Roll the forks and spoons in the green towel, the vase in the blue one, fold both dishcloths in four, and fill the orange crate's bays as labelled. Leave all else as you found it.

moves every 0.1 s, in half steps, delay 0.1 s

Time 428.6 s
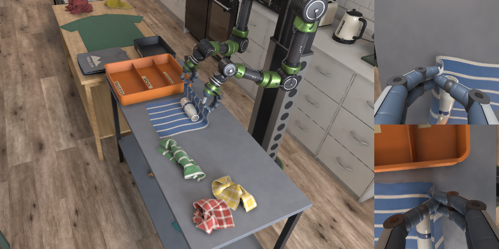C540 R516740617491598519591500542000t500495641i512505644m488506644e592707677 L543741556500600500410500457000t500504641i512495644m488493644e641707580

R467506485 L467508485
R467510485 L467510485
R467512485 L467512485
R467514485 L467512485
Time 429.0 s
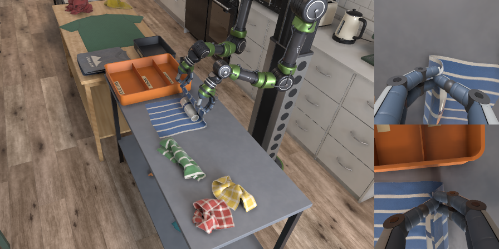C540 R509741614491598519591500542000t500495641i512505644m488506644e587706672 L537742553500600500410500456000t500504641i512495644m488493644e635707579

R467514485m500486493 L469514486
R469516486 L471516487
R475518488 L475518487
R480520491 L479520488
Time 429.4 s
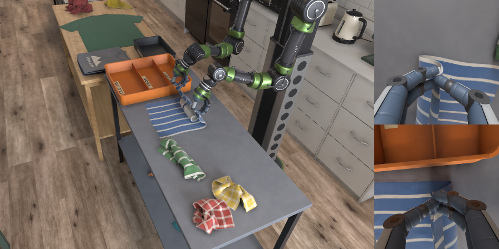C540 R503744611491598519591500542000t500495641i512505644m488506644e583705668 L531744551500600500410500457000t500504641i512495644m488493644e629706578

R484522492 L484524492
R487524494 L485524493
R487526494 L487524494
R487526494 L487526494
